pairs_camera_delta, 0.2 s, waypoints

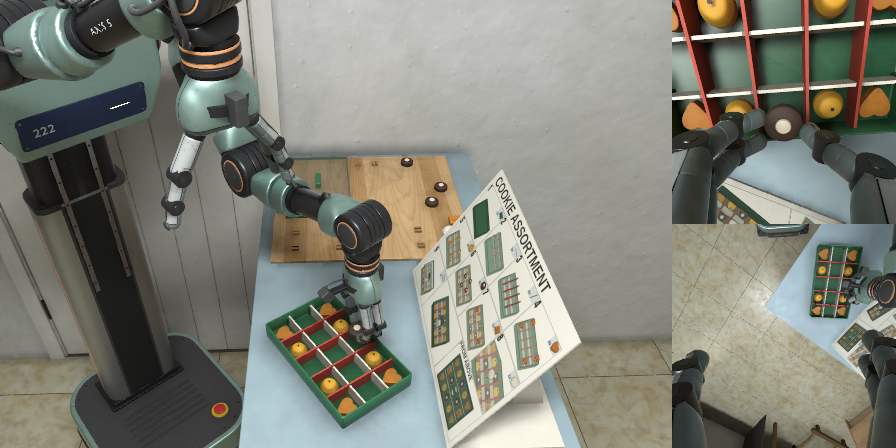R -121 -39 678, 0 78 63, 75 -42 52, 126, tips 0 -75 146, 12 74 147, -12 74 147. L 44 186 1093, 0 78 63, -47 -55 68, 28, tips 0 22 146, 12 -23 147, -12 -22 146. Base. Camera 1741, 0 -78 -63

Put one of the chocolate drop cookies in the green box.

R: position x=+0 y=+0 z=+0 rotation rx=+0.0 ry=+0.0 rz=-0.1 index index_x=+0 index_y=+0 index_z=+0 middle middle_x=+0 middle_y=+0 middle_z=+0 | L: position x=+0 y=+6 z=+5 grip=-3 thumb thumb_x=+0 thumb_y=-2 thumb_z=-1 index index_x=+0 index_y=+3 index_z=-1 middle middle_x=+0 middle_y=+0 middle_z=+0 | base forward=+0 left=+0 turn_left=+0.0
